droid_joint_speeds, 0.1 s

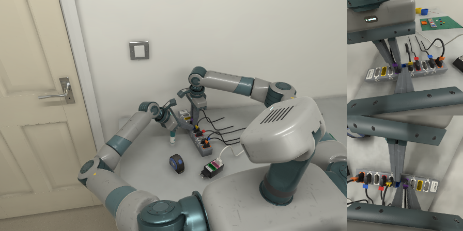R joints 86 15 -88 71 86 -90 140, 708 -55 879, 0 0 -100, 99 12 0, 13. L joints 58 26 -57 89 89 -62 -37, 674 -27 877, 10 -77 -63, -99 -12 -1, 0. Torso joints 649. Base. Camera -206 301 1741, 74 -20 -65, -25 -97 2

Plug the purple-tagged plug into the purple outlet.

[-0.02, -0.01, 0.00, -0.02, -0.01, 0.01, -0.01, 1.00, 0.00, 0.00, 0.00, -0.01, 0.01, 0.00, -0.01, 1.00, -0.001, 0.000, 0.000, 0.00]
